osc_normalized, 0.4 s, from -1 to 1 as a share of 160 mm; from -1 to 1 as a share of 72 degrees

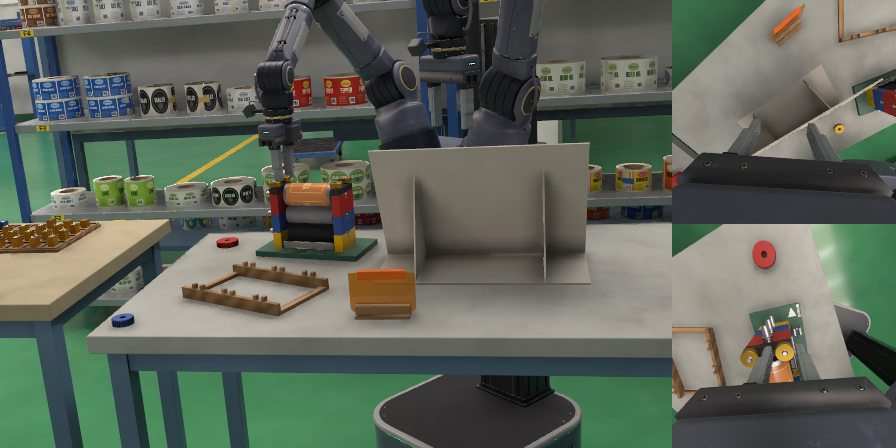R 486 -113 178, 0 0 -100, -93 -36 0, 32. L 427 373 323, 0 0 -100, -1 -100 0, 66. Base. Camera 1567 1494 565, -58 -77 -26, -78 62 -8

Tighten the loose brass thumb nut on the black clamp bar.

[0.001, 0.000, 0.001, 0.002, 0.001, 0.660, 0.41, 0.000, -0.002, 0.001, 0.000, 0.000, 0.000, -0.21, 0.000, 0.000, 0.000]
